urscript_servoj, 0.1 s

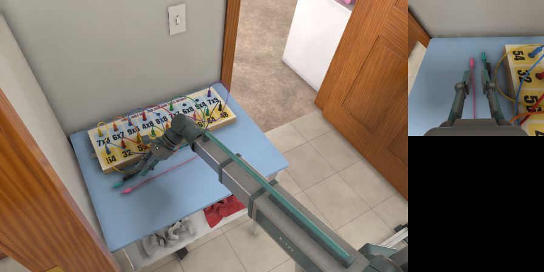R joints 41 83 118 118 52 -81 89, 704 -332 79, 58 53 -62, 68 -74 0, 22. Torso joints 574. Base. Camera 378 222 1030, 11 -62 -78, -98 -20 2
servoj([0.7146, 1.4503, 0.118, 0.118, 0.9127, -1.4069, 1.5463])
rq_move(198)
set_torso([0.574])
set_base([0.000, 0.000, 0.0000])

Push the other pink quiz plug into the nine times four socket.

servoj([0.6963, 1.3978, 0.117, 0.117, 0.9745, -1.3757, 1.5030])
